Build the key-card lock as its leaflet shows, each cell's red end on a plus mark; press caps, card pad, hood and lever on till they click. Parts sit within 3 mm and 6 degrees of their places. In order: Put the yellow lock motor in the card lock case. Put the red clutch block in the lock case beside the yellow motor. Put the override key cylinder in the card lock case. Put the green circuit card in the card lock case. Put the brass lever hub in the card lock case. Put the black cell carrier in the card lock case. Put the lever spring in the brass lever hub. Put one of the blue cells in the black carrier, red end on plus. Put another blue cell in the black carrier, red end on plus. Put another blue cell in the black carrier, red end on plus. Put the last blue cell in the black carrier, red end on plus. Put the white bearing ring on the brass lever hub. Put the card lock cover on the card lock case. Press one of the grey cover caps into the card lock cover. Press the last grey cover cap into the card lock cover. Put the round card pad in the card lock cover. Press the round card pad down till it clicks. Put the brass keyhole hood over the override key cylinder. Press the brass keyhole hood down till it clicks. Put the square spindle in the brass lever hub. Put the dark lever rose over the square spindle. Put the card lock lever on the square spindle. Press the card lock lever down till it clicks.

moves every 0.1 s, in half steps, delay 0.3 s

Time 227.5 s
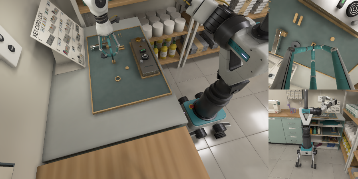C557 R462634396500600500522500402005t500493699i508504700m491504699e524570460

R604472554e560516576
R609488557499498496500e567524580
R611496558499498496500e569536579
R609504557499498496500t500502500i492498498m508498498e569546576
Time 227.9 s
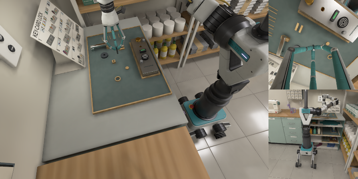C557 R472626402500600499523499403005t500493699i508505700m491504699e530569469

R599514553499498496500e566550567
R575524540e553546552
R550528524e536536535
R524520510500500497500e519522518
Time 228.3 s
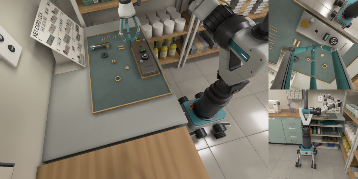C557 R491625413501600498524497403005t500493699i508505700m491504700e543575483

hold
hold
R503498497
hold
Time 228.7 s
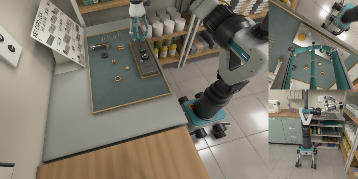C557 R502630418502600497524496403005t500493699i508505700m491504700e550581490

R504498499
R507500501503502500500
R510502504504504501500
R510502504
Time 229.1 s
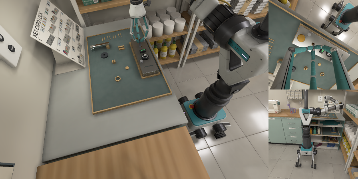C557 R502630418503600497524496403005t500493699i508505700m491504700e550581490

R506504503
R503506500
R501506499
R503506497
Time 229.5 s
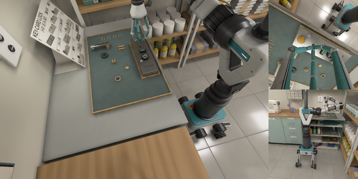C557 R503631419503600498523498403005t500493699i508505700m491504700e551581490

R504506499
hold
hold
hold
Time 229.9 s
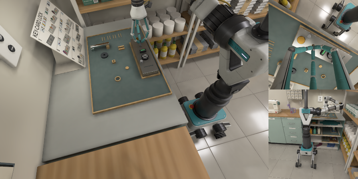C557 R503632419503600499523498403005t500493699i508505700m491504700e551582491

R501510499500502503500
R503520497500504503500t500501500i494499498m506499498
R504518499i498500499m502500499
R503508497t500499500i501500500m499500500
Ri501501500m499501500
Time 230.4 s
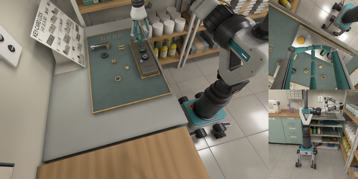C557 R503633419502600499523498403005t500493699i508505700m491504700e551583491

Rt500498500i502501500m499501500
Rt500497500m498501500
Rt500493500i504503500m496503500
Rt500493500i504502500
